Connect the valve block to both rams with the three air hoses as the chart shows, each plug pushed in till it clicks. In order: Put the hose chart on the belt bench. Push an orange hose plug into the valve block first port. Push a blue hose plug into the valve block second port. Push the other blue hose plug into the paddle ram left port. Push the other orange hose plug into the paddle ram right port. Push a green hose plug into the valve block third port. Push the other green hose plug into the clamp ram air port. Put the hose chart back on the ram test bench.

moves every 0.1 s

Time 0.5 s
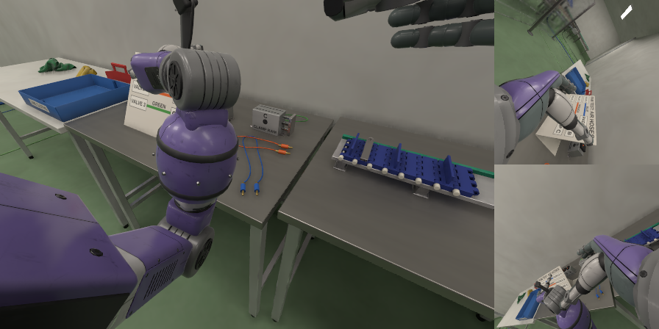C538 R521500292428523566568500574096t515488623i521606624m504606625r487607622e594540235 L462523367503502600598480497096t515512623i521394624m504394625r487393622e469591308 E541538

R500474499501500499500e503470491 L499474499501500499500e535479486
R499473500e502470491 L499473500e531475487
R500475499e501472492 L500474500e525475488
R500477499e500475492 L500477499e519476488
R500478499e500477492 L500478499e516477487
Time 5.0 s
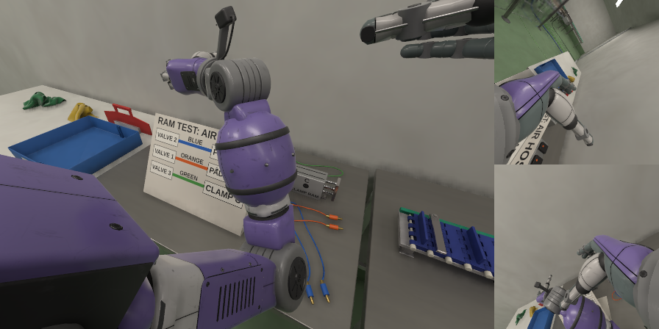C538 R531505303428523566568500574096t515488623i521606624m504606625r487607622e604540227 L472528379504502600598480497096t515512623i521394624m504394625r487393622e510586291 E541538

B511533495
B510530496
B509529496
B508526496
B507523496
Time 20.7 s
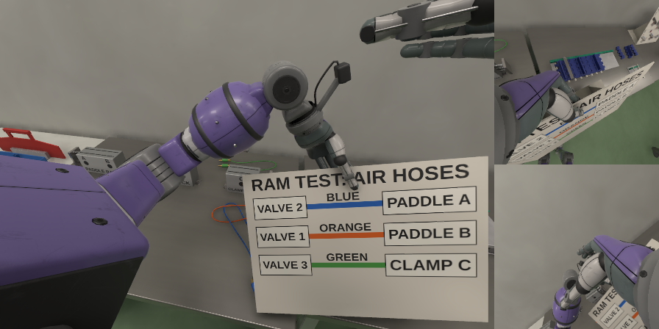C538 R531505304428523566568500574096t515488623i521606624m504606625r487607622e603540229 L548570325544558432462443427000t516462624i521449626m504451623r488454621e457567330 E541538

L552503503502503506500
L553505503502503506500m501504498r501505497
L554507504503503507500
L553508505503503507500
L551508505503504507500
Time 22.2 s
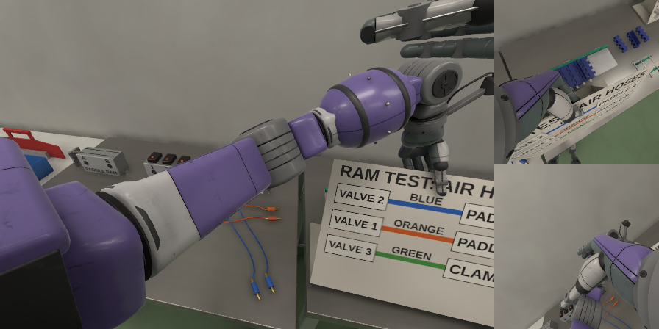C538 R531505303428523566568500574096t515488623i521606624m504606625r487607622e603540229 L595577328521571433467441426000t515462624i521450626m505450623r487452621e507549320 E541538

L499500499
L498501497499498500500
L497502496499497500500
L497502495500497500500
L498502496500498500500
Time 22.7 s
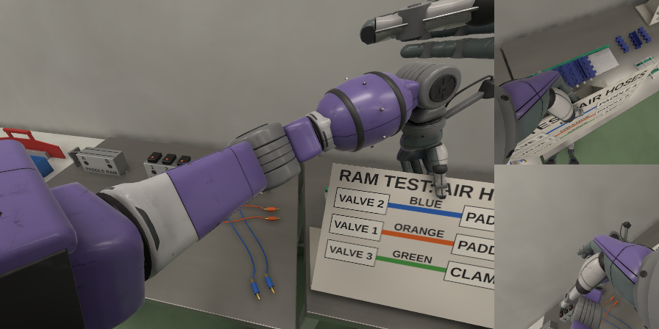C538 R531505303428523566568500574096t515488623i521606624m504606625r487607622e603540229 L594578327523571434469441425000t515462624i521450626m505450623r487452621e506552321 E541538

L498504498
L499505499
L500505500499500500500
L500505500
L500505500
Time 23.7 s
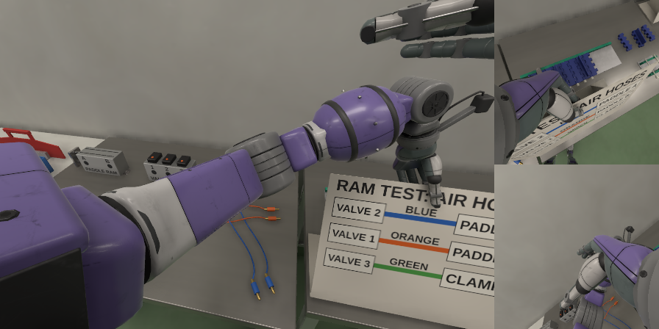C538 R531505303428523566568500574096t515488623i521606624m504606625r487607622e603540229 L594583326524571434470441425000t515462624i521450626m505450623r487452621e504555320 E541538

L499506500
L500506500
L500499500
hold
hold
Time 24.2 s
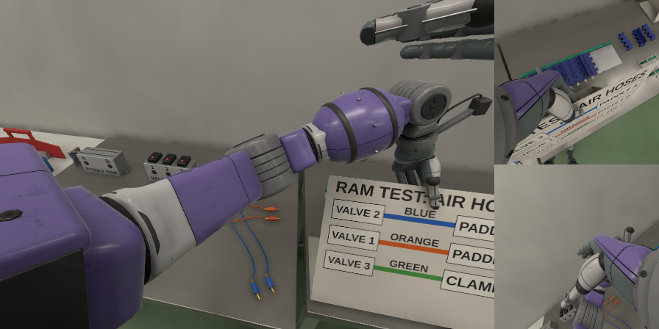C538 R531505304428523566568500574096t515488623i521606624m504606625r487607622e603540229 L594584326524571434470441425000t516462624i521450625m505450624r487453621e504556320 E541538

hold
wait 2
L500500500t502476490i498518491m500502499r501503499
Lt500498499i500502499m500501500r500501500
Lt500501500i500499500m500499500r500499500
L499500500t500501500i500499500m500498500r500498499
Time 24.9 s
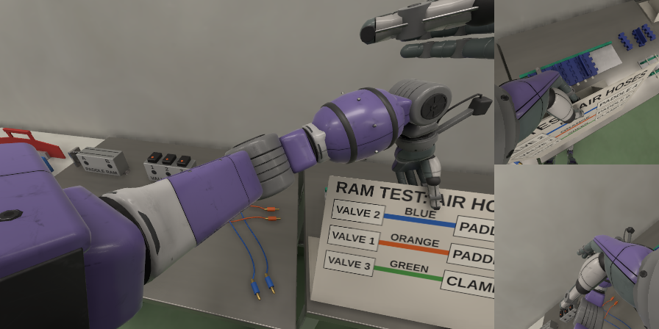C538 R531505304428523566568500574096t515488623i521606624m504606625r487607622e603540229 L594584326524571434470441425000t515464624i521448626m505450624r487452621e504556320 E541538

Lt500501500i500498500m500497500r500497500
Lt500502500i500498500m500497500r500497500
Lt500507500i500486501m500491501r500489500
Lt500511500i500484500m500486501r500483501
Li500487499m500486501r500487500
Lt500505500m499491501r500490500
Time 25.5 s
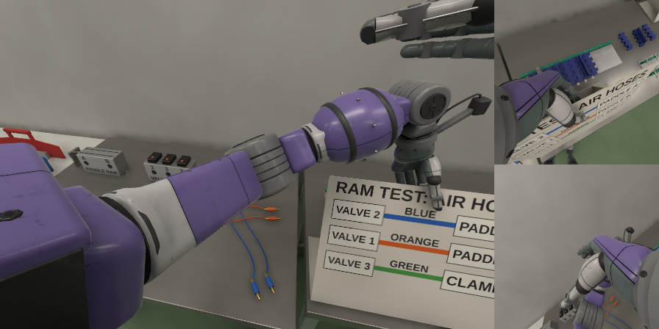C538 R531505304428523566568500574096t515488623i521606624m504606625r487607622e603540229 L594584326524571434470440426026t515475624i521432626m505435625r487435622e504556320 E541538

hold
hold
hold
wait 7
L501498501
L501496503
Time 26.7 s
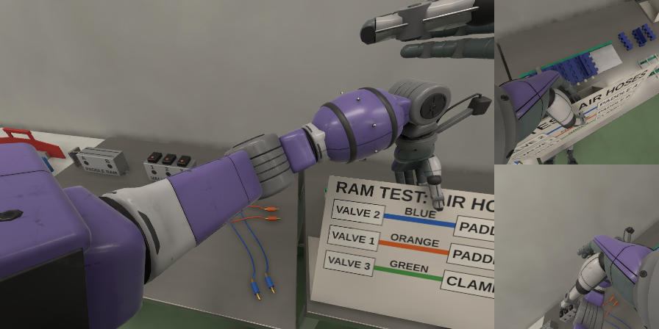C538 R531505304428523566568500574096t515488623i521606624m504606625r487607622e603540229 L594584326524571434470440425031t515476624i521430625m504431625r487430621e504556320 E541538

L501490506
L502482510
L503475513
L503473515
L502479512
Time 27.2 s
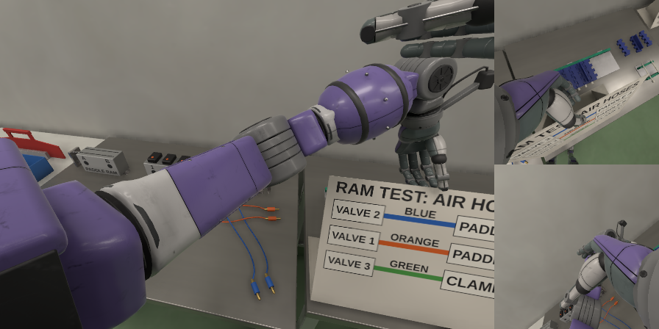C538 R531505304428523566568500574096t515488623i521606624m504606625r487607622e603540229 L595574332524571434470440426031t515476624i521430625m504431625r487430621e508547320 E541538

L501488506
hold
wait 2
Li500499500
Lt500507501i499491502m500506497r501504499
Lt500520502i497478502m501519480r501520487
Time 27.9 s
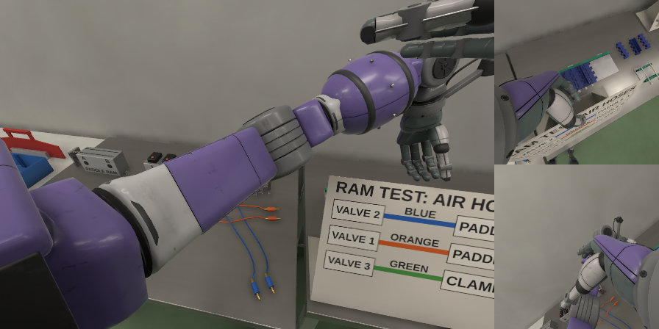C538 R531505304428523566568500574096t515488623i521606624m504606625r487607622e603540229 L596571333524571434470440425033t515478625i521427626m504432625r487431621e509544320 E541538

Lt500530500i495472500m502526460r502527469
Lt500528497i495475496m502517460r502523455
Lm501506475r502508465
Lm500500488r501501479
Lm500499494
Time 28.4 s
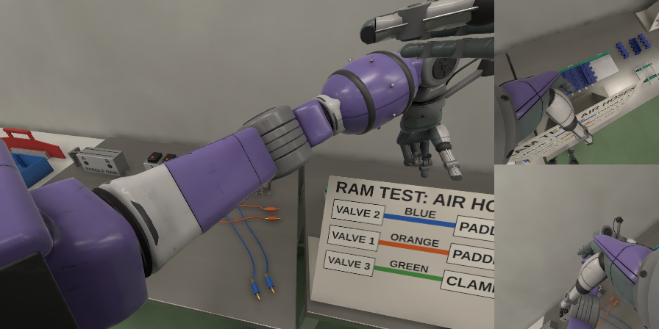C538 R531505303428523566568500574096t515488623i521606624m504606625r487607622e603540229 L596571333524571434470440425070t515512623i515395624m506457578r490459571e509544320 E541538

Lr500500495
hold
hold
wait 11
L499501501t500491502i500510502
L497503501t500485501i500516501
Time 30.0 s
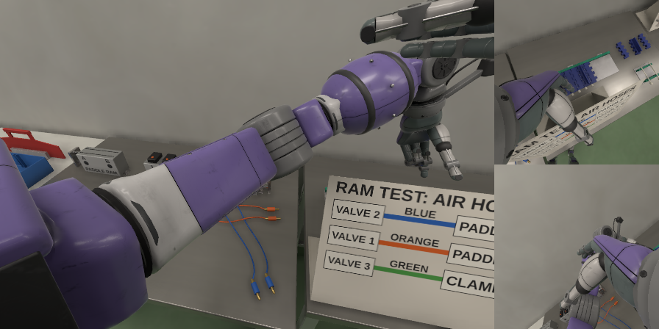C538 R531505303428523566568500574096t515488623i521606624m504606625r487607622e603540229 L596571333524571434470440425071t515512623i515395624m506456574r490459566e509544320 E541538

L495505502t500485500i500516496
L492505504t500488494i500508497
L487505511t500495496i500503495
L480505519t500495499i500503500
L471509528t500487502i501516496m500500498r500500498
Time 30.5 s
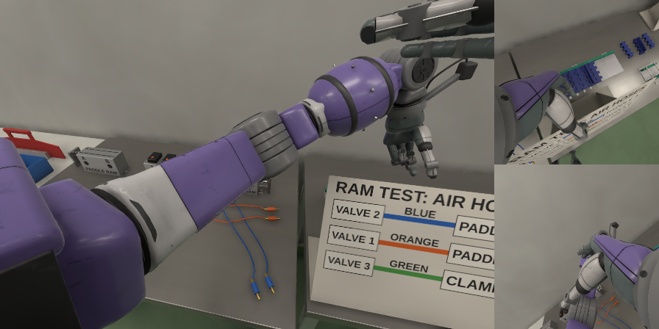C538 R531505303428523566568500574096t515488623i521606624m504606625r487607622e603540229 L591573337524571434470441425043t515493620i515414620m506456574r490459566e504548323 E541538

L463513533500500499500t501500498i500500499m501500500r500501500
L459517533502499499500t499503496m500500501r500500501
L457521530504498500500m500500501r500500501e459516514
L458524523506497500500t499503499
L457529519507496500500t500501500
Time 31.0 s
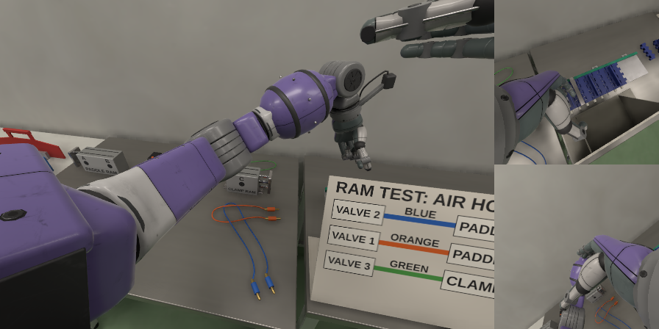C538 R531505303428523566568500574096t515488623i521606624m504606625r487607622e603540229 L568584355527574439472445421041t515492618i515414619m506456574r490460566e484556330 E541538

L458534512509495500500
L459536507511494500500
L459539503512494500500
L460539500512494500500
L461540498513493500500
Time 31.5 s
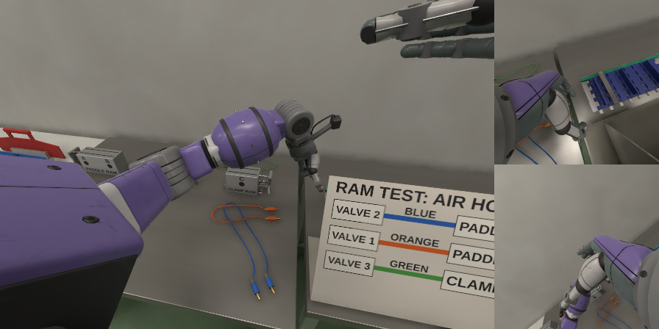C538 R531505303428523566568500574096t515488623i521606624m504606625r487607622e603540229 L549602359532584456480461410041t515492618i515414619m506456574r490460566e457569329 E541538

L461540497513493500500
L460540497513493500500e453506486
L459539498513493500500
L459538499513494500500
L460536500512494500500
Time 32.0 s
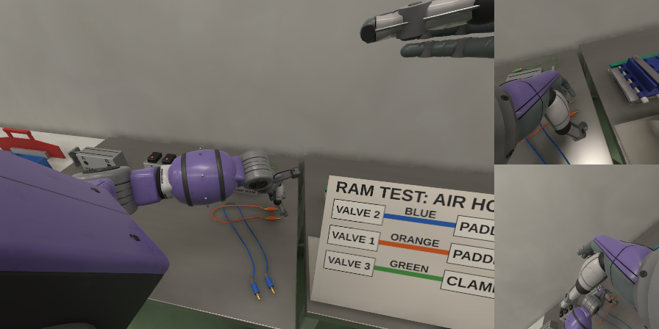C538 R531505303428523566568500574096t515488623i521606624m504606625r487607622e603540229 L527623359536591482492484402041t515492618i515414619m506456574r490460566e432572321 E541538

L465532501510495501500
L472524502508496501500
L480516502505497500500
L487510502503498500500
L494505501
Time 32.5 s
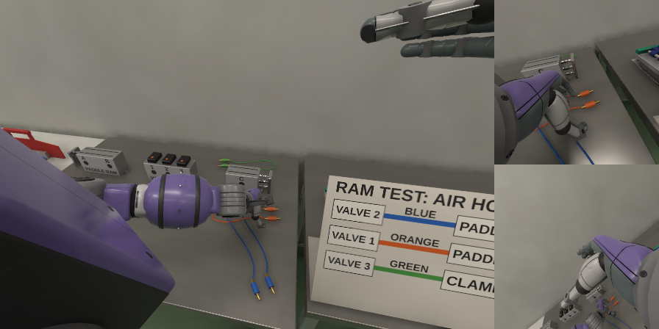C538 R531505303428523566568500574096t515488623i521606624m504606625r487607622e603540229 L512636361537593499499499400041t515492618i515414619m506456574r490460566e423573315 E541538

hold
hold
L510505500
L519509500500499500500
L522510499
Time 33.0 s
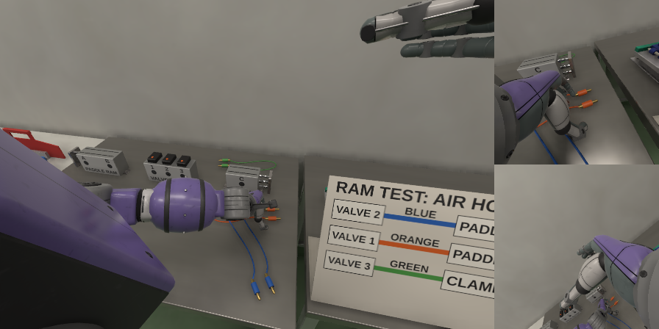C538 R531505303428523566568500574096t515488623i521606624m504606625r487607622e603540229 L515639361537593500500500400041t515492618i515414619m506456574r490460566e426576315 E541538

L520510499
L513511499
L505511499
L500508499
L500505496
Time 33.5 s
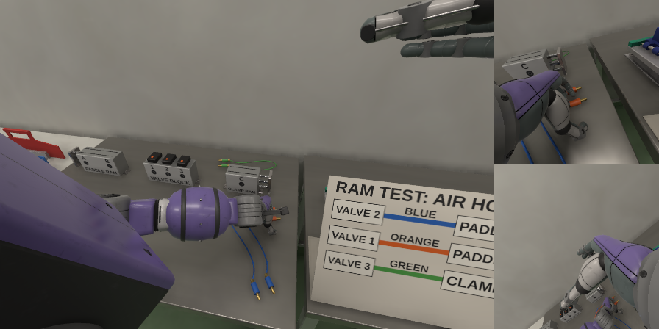C538 R531505303428523566568500574096t515488623i521606624m504606625r487607622e603540229 L520644360536593500500500400041t515492618i515414619m506456574r490460566e432582314 E541538

L500503492e498499499
L500501487
L500500486
L500501484500500500500
L500500488
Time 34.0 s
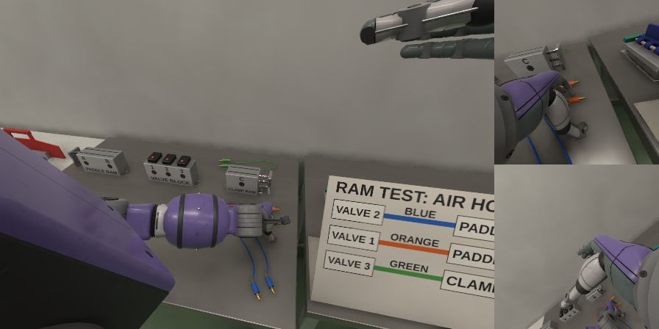C538 R531505304428523566568500574096t515488623i521606624m504606625r487607622e603540229 L521645354537593500500500400042t515492618i515414619m506456574r490460566e431583313 E541538

L500500492
hold
hold
hold
L500495501t500496493i500505492
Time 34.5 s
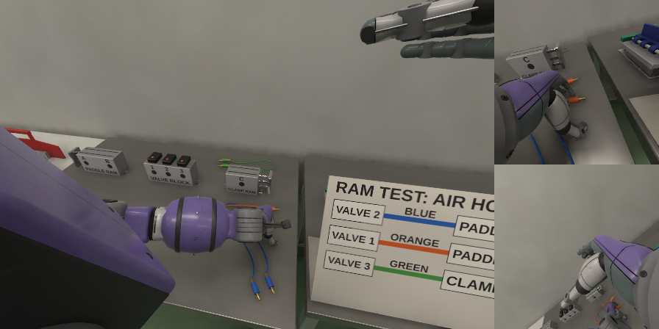C538 R531505304428523566568500574096t515488623i521606624m504606625r487607622e603540229 L520645352537593500500500400042t515492618i515414619m506456574r490460566e430583312 E541538

L500490502t501490488i501511488
L499488505t502489490i501511491
L498490509t501490495i501510496
L496495522
L494499534t501498499i501505499
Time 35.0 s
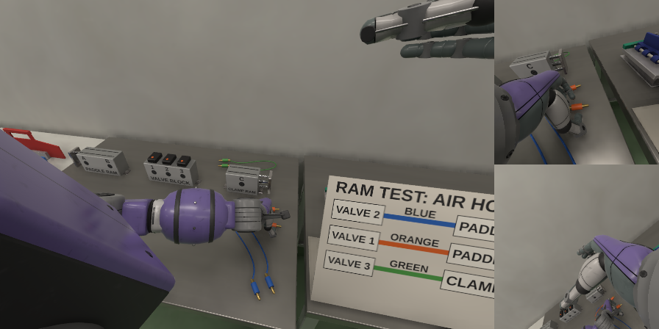C538 R531505304428523566568500574096t515488623i521606624m504606625r487607622e603540229 L520640355537593500500500400021t516479607i517429608m506456574r490460566e430580314 E541538

L493501540i500502500
L492502538t500499500
L494500528t500497500
L497500517t500496499i501505498m500500499r500500499
L499500507t500499500i500501500m500501500r499500500
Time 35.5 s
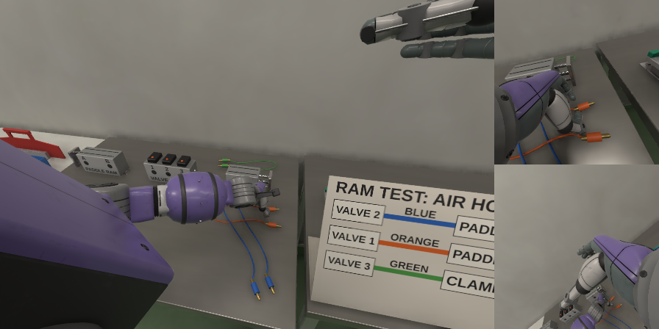C538 R531505304428523566568500574096t515488623i521606624m504606625r487607622e603540229 L517641373537593500500500400015t517475606i517433607m506456574r490460566e432578317 E541538

Lt500496499i500504499m500500499r500500499
L500500500t500500501i499498501m500500501r500500501
Li500498500
Lt501499501i500501501
L502504501t500498499i500503499m500500499e503499502
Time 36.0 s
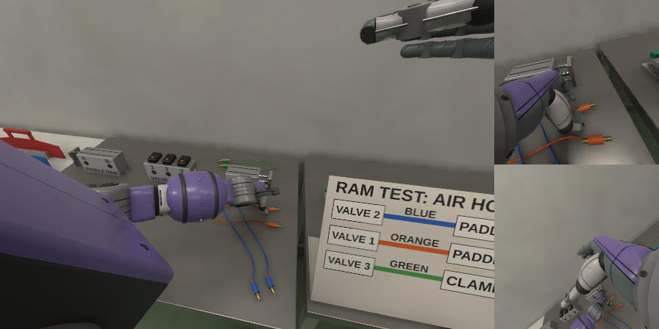C538 R531505304428523566568500574096t515488623i521606624m504606625r487607622e603540229 L517641374537593500500500400013t517473607i517433608m506457575r490460566e432578317 E541538

L505507502t501491496i502509496m500500497r500500498
L506509502t500497499i500503499m500500499r500500499
L505509502t501493498i501506498m500500499r500500498
L504511502t500503502i499496502m500500502r500500501
L503512501i499496502
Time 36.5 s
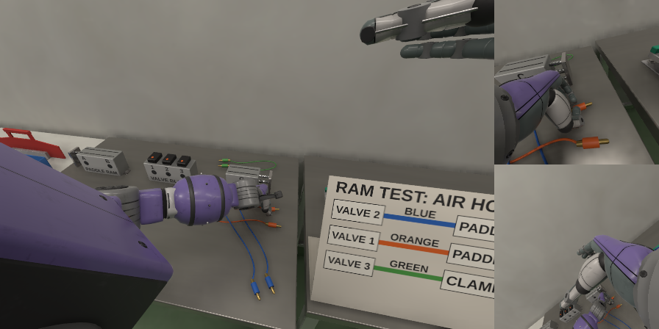C538 R531505304428523566568500574096t515488623i521606624m504606625r487607622e603540229 L519645375537593500500500400003t518466605i518440606m506457573r490460565e436580317 E541538

L501511500
L500508499
L500505500
L500503500
hold
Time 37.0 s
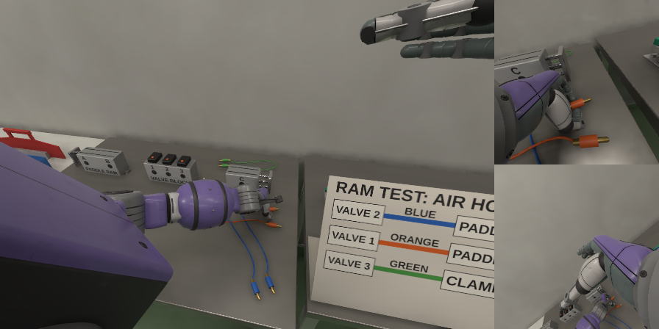C538 R531505304428523566568500574096t515488623i521606624m504606625r487607622e603540229 L520649375537593500500500400009t518470606i518436608m506457574r490460566e438582317 E541538

hold
hold
Lt500495500i501505500
L500501500
Li501505500
Lt500499500i499500500
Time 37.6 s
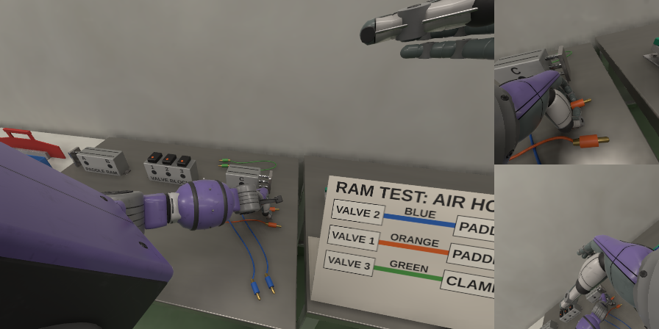C538 R531505304428523566568500574096t515488623i521606624m504606625r487607622e603540229 L520649375537593500500500400003t518467606i518439608m506457574r490460566e438582317 E541538

Lt500498498i500504497m500500499r500500499
Lt501493496i502509495m500500497r500500497
Lt501489494i503513493
Lt500493497i501508497m500500497r500500497
Lt500496499i500505499m500500497r500500497
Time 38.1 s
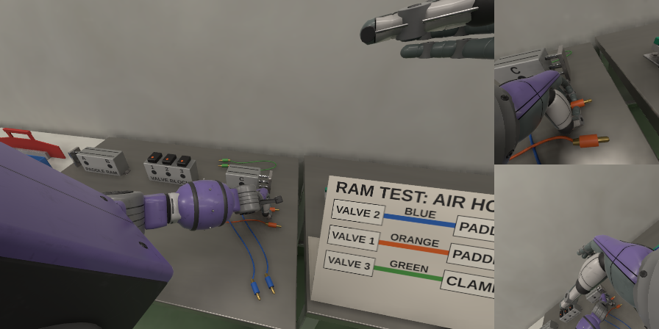C538 R531505304428523566568500574096t515488623i521606624m504606625r487607622e603540229 L520649375537593500500500400001t518466605i520442607m506457571r490460563e438582316 E541538

Lm500500497
Lm500500497r500500497
Lm500500497
L500500500m500500497r500499497
L500499500m500500497
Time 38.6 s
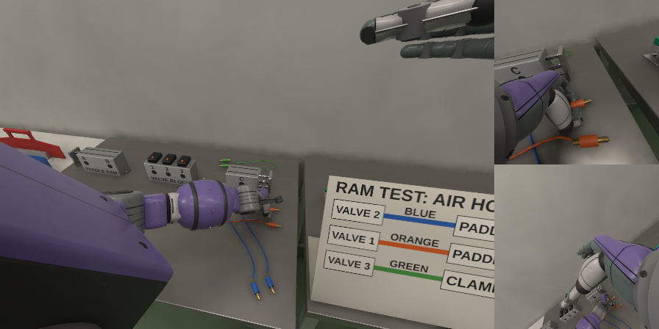C538 R531505304428523566568500574096t515488623i521606624m504606625r487607622e603540229 L520649375537593500500500400002t518466606i519441608m506457566r490459558e438582317 E541538

L500495500i500506497r500499498
L500490500m500499498r500499498
L499488498
L495488495
L494489493501501499500
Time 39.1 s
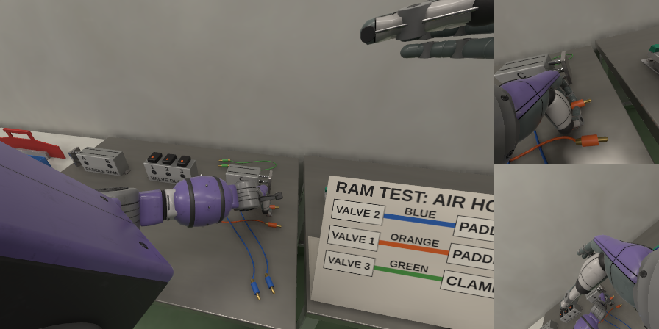C538 R531505304428523566568500574096t515488623i521606624m504606625r487607622e603540229 L519645374537593500500500400003t518466606i518441608m506456563r490458556e435580317 E541538

L493490494505502497500
L489491497509501495500
L481492499512498493500
L473492501513494492500t501494498m500499499r500499500
L467495504512490492500e476499483
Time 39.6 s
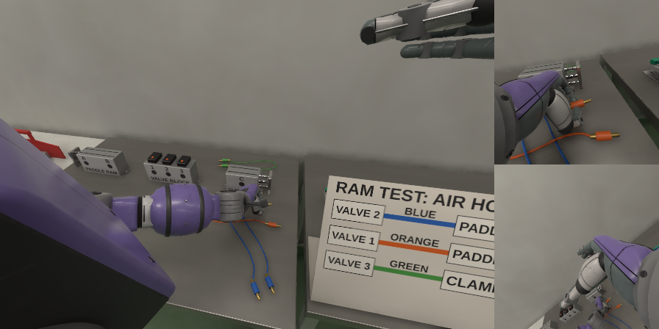C538 R531505304428523566568500574096t515488623i521606624m504606625r487607622e603540229 L512640373544589514502515401003t518466606i518441608m506456563r490458556e424579312 E541538

L463497506509486493500t501493497i502508496
L462499508505483494500t501492496i502509495
L461501509503481494500t501490495i502510494
L461501509502482495500t502489494i502511493
L460502509501481496500t501488494i502512493e491499492
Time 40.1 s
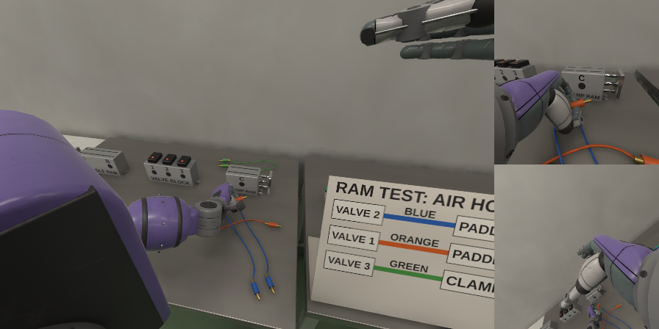C538 R531505304428523566568500574096t515488623i521606624m504606625r487607622e603540229 L490638378546580539535524409002t518466605i519442607m506455562r490457556e415579304 E541538

L460502510500481496500t501490495i501510494e492498495
L461502511499481496500t501489495i501511494e494498496
L460502510498481497500t501490495i502510494e495497497
L459501510498482498500t501489495i502511494e495496498
L458502510497481499500t501490495i502510494e495496499
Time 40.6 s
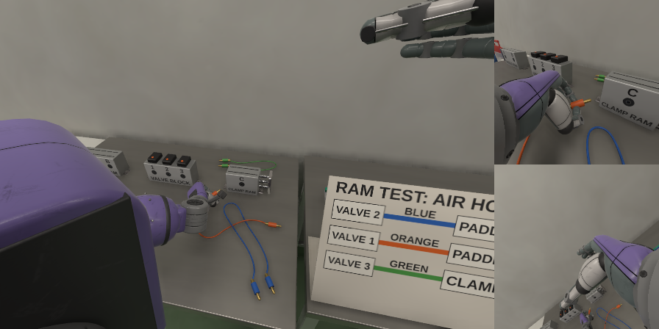C538 R531505304428523566568500574096t515488623i521606624m504606625r487607622e603540229 L470639384537578551563519424002t518466605i518442607m506455562r490457556e411577302 E541538

L457501511496481499500t501494498i501507497
L456500512496481499500t501495498i501506497
L454500511495482500500
L453500511494482502500t500495498i501505497e498492505
L451499511494482503500t500494497i501507496e499491507
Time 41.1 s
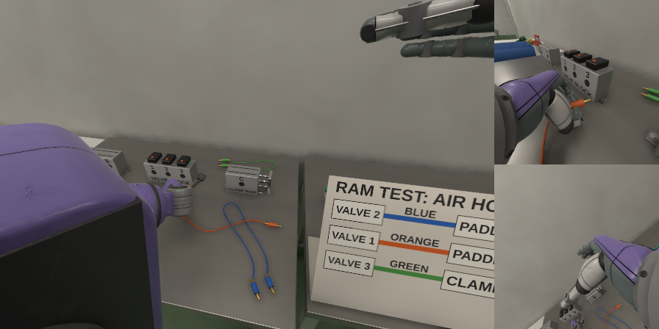C538 R531505303428523566568500574096t515488623i521606624m504606625r487607622e603540229 L443639391518582554586513451003t518466606i518441608m506455562r490457556e409573303 E541538

L451499510494483503500t501492496i502508495e500492506
L449498510493484504500t500494497i501507496
L448498509491485505500t501493497i502508496
L452498507491488505500t501491496i502509495
L461497506493492504500t501490495i502510494
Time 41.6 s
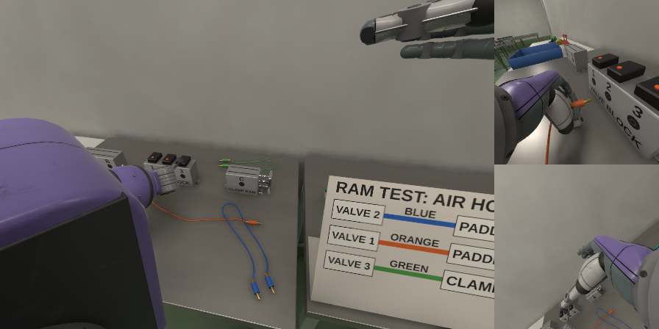C538 R531505304428523566568500574096t515488623i521606624m504606625r487607622e603540229 L418639395499589546595514474003t518466606i519442607m506455562r490457556e410570306 E541538

L471497504494494504500t501491496i501509495
L480498503496496503500t501492497i501508496
L489499501498498502500t500496498i501505498
L495500500
L499500500
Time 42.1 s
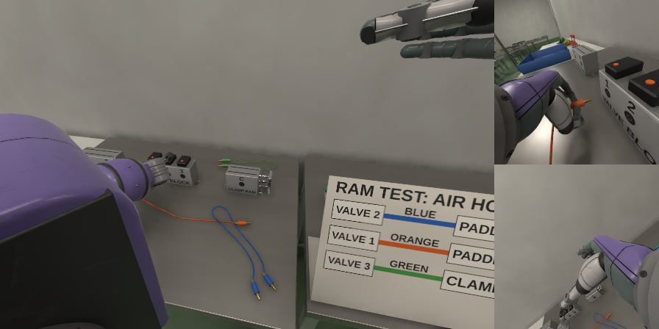C538 R531505304428523566568500574096t515488623i521606624m504606625r487607622e603540229 L405638397491592538596518480003t518466606i518441608m506455562r490457556e411569308 E541538

hold
hold
hold
hold
hold
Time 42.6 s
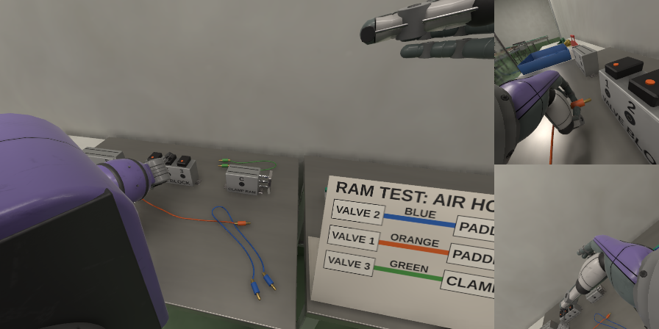C538 R531505304428523566568500574096t515488623i521606624m504606625r487607622e603540229 L405638397491592538596518480003t518466606i518441608m506455562r490457556e411569308 E541538

hold
hold
hold
hold
hold
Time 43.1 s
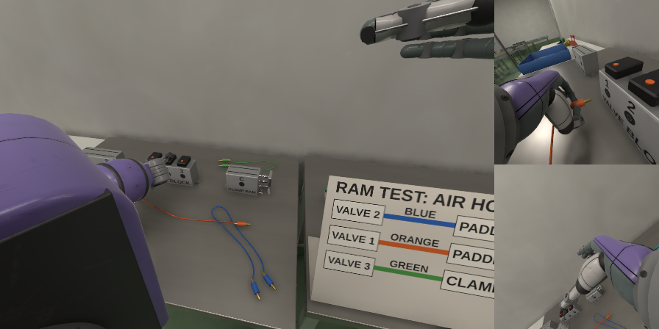C538 R531505304428523566568500574096t515488623i521606624m504606625r487607622e603540229 L405638397491592538596518480003t518466606i518441608m506455562r490457556e411569308 E541538

hold
hold
hold
hold
hold
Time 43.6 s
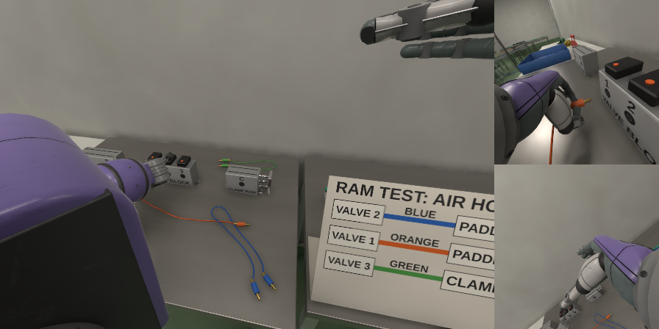C538 R531505304428523566568500574096t515488623i521606624m504606625r487607622e603540229 L405638397491592538596518480003t518466606i518441608m506455562r490457556e411569308 E541538

hold
hold
hold
hold
hold
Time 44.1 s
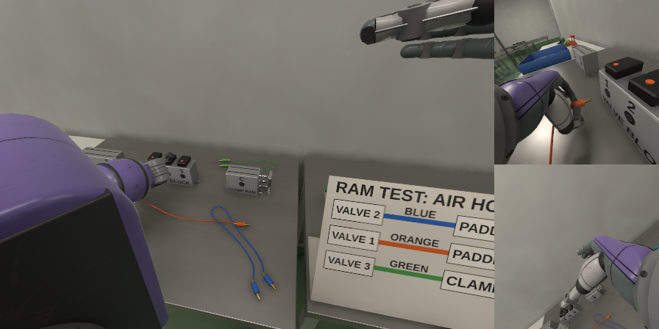C538 R531505304428523566568500574096t515488623i521606624m504606625r487607622e603540229 L405638397491592538596518480003t518466606i518441608m506455562r490457556e411569308 E541538

hold
hold
hold
hold
hold
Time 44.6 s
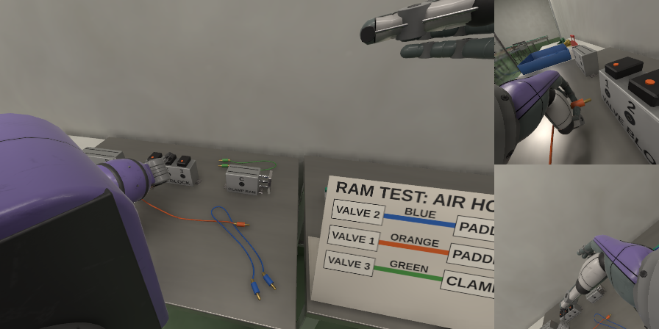C538 R531505304428523566568500574096t515488623i521606624m504606625r487607622e603540229 L405638397491592538596518480003t518466606i518441608m506455562r490457556e411569308 E541538

hold
hold
hold
hold
hold
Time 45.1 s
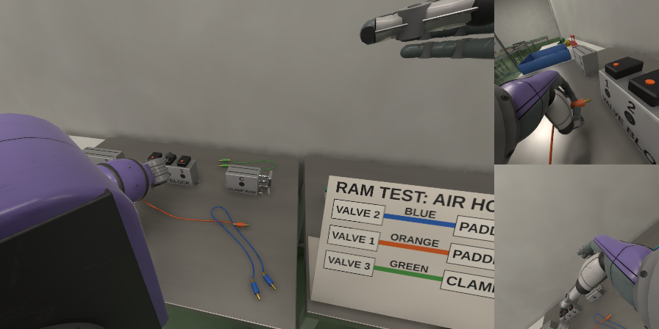C538 R531505304428523566568500574096t515488623i521606624m504606625r487607622e603540229 L405638397491592538596518480003t518466606i518441608m506455562r490457556e411569308 E541538

hold
hold
hold
hold
L501500507499499500500
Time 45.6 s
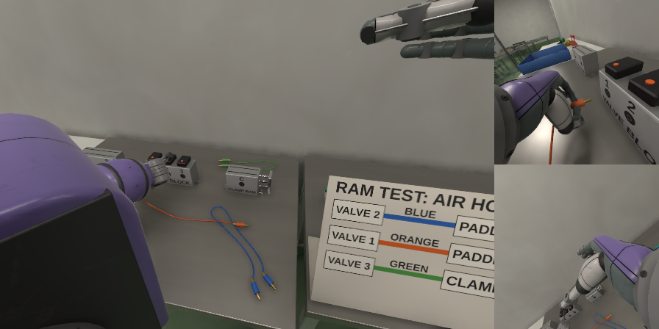C538 R531505304428523566568500574096t515488623i521606624m504606625r487607622e603540229 L405638397491592538596518480003t518466606i518441608m506455562r490457556e411569308 E541538

L502500514497498500500
L503500517497497501500
L503500516497497501500
L503500512i501507496
L502500508i501506497
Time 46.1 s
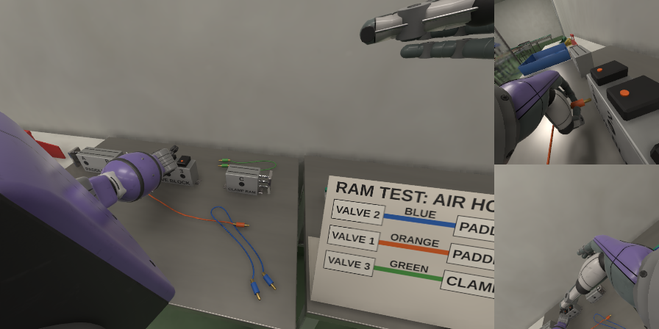C538 R531505304428523566568500574096t515488623i521606624m504606625r487607622e603540229 L407638404489594533597518483003t518466606i518441608m506455562r490457556e421573314 E541538

L501500505
L501499505
L501500504
L501500504
hold
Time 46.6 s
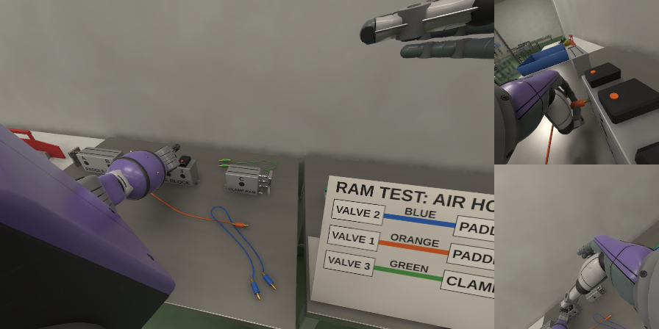C538 R531505304428523566568500574096t515488623i521606624m504606625r487607622e603540229 L407638407489594533597518483003t518466606i518441608m506455562r490457556e425574316 E541538

L500500501
hold
hold
Lt500495498i501507496m500500501
L500500502t500491496i502510494
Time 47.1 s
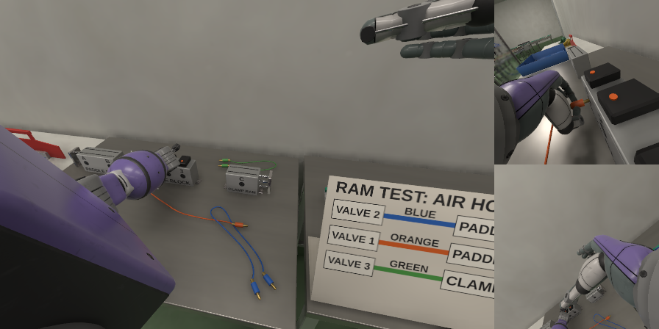C538 R531505304428523566568500574096t515488623i521606624m504606625r487607622e603540229 L407638407489594533597518483003t518466606i518441608m506455562r490457556e425574316 E541538

Li502511494
L501500503t501488495i502513493
L503500505t502486493i503515491
L504500507t503483492i504516490
L505500509t504481490i504518488
